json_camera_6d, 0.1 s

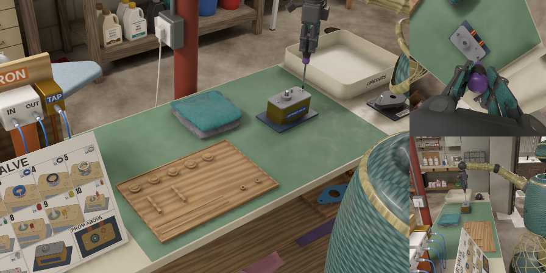R 337 -300 1706, 1 80 60, 34 -57 75, 31. Base. Camera 1043, 3 -80 -60
{"arm": {"position": [0.337, -0.300, 1.706], "rotation": [-0.939, -0.200, 0.280, 0.344, -0.568, 0.747], "gripper": 0.031}, "base": [0.000, 0.000, 0.000]}

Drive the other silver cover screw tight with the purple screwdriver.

{"arm": {"position": [0.337, -0.292, 1.713], "rotation": [-0.681, -0.420, 0.600, 0.732, -0.395, 0.555], "gripper": 0.022}, "base": [0.000, 0.000, 0.000]}
